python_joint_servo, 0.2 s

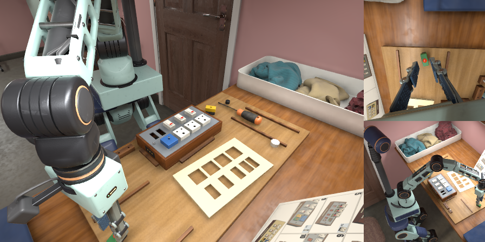R joints 15 43 -14 78 11 61 35, 567 -234 875, 0 0 -100, -91 -42 0, 33. Torso joints 281. Base. Camera 802 -225 1278, -65 45 -61, 58 82 -1
arm.servo_j([0.255, 0.747, -0.250, 1.360, 0.195, 1.061, 0.604])
arm.gripper.move(0.033)
torso.move(0.281)
base.move(0.000, 0.000, 0.000)

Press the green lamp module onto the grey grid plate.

arm.servo_j([0.254, 0.757, -0.251, 1.368, 0.200, 1.044, 0.613])
